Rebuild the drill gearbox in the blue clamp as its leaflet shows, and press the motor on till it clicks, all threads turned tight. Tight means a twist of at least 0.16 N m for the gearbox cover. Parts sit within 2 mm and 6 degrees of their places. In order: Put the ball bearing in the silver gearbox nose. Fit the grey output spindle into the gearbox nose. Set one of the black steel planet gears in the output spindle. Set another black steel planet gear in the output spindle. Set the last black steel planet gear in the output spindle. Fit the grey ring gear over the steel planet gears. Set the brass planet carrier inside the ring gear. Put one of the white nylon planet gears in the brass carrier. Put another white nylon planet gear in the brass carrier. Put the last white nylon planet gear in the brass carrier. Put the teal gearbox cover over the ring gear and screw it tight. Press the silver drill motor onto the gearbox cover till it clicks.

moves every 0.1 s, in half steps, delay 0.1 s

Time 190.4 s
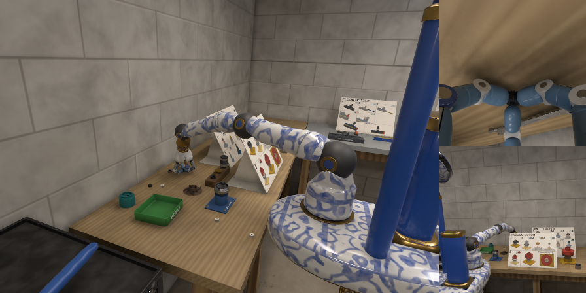C519 R459637553495593537402487518012t500486632i512507632m487507633e527558485

Ri496498497
Rt500503498i495497497m505497496
Rm506496495
Rt500504498i494497496m507496495
R501500498
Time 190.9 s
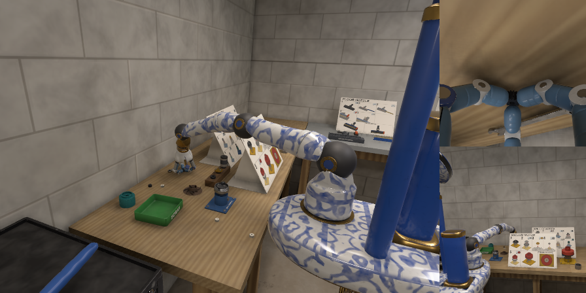C519 R459637553495593537402487518012t500486632i512507632m487507632e527558485

R502500492t500503498i495497497m506497496
R505500482t500502499i496498498m505497497e510472506
R510500474
R512500466
R515500460
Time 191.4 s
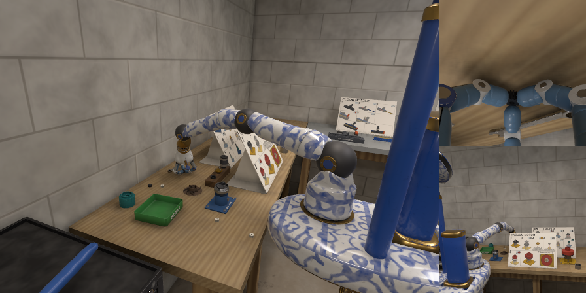C519 R461637549495593537402487518012t500486632i511507632m487507633e529550485

R516500456
R516500456
R516500456
R516500459
R514500462
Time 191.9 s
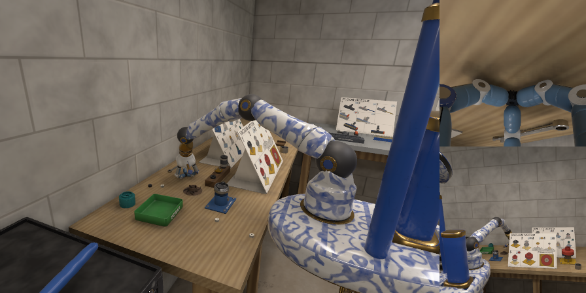C519 R465637538494593537402487518012t500486632i511507632m487507633e531537482

R511500469
R507502479500502500500t500502499i497498498m504498497
R504500489t500501499i499499499m501499499
Rt500499500i501500500m499500500
Rt500498500i501501500m499501500
